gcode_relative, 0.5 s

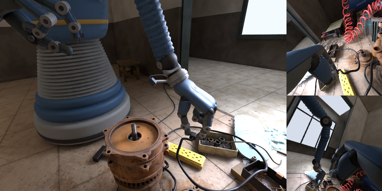R 479 -30 533, 16 70 -69, 45 57 69, 30, tips 26 47 198, 41 102 200, 11 103 199, -18 65 106. L 642 338 150, 0 -3 -100, -88 -47 1, 7, tips 27 -51 198, 29 -96 200, 11 -72 101, -19 -69 90. Camera 974 -58 546, -81 42 -41, 48 87 -6

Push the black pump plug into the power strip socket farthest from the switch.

T1 G91 G1 X0.2 Y0.8 Z-0.3 A0.0 B0.0 C0.0 S30.3
T2 G91 G1 X8.8 Y0.4 Z-48.4 A1.2 B-0.6 C-0.8 S0.0
